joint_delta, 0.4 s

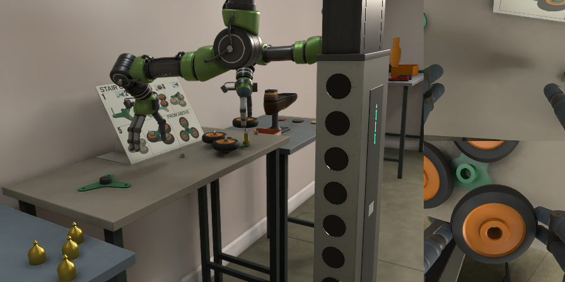R joints -5 -18 106 37 -101 72, 307 -138 100, 0 -1 -100, 43 -90 1, 86, tips 0 -53 145, 12 50 147, -12 50 147. L joints 12 -2 90 40 -95 80, 435 223 89, 0 -1 -100, 1 -100 1, 112, tips 0 65 145, 12 -64 147, -12 -64 147. Torso joints 820. Base. Camera -470 1143 398, 57 -79 -24, -81 -58 -4

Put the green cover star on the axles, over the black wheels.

R500500491500506494485t500514500i500487500m500488500 L656592376443396308499t500500500i500499500m500499500 B500500500
